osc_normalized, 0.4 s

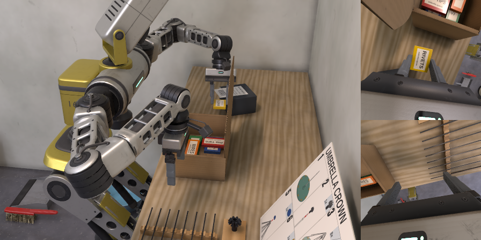R 285 -260 142, 0 0 -100, 0 -100 0, 110. L 336 258 88, 4 -34 -94, -99 -11 0, 44. Base. Camera 507 -1248 858, -18 85 -49, 98 20 -1

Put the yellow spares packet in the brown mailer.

[0.000, 0.000, 0.000, 0.000, 0.000, 0.000, -1.00, -0.086, -0.130, 0.226, 0.005, 0.004, 0.420, 0.38, 0.000, 0.000, 0.000]
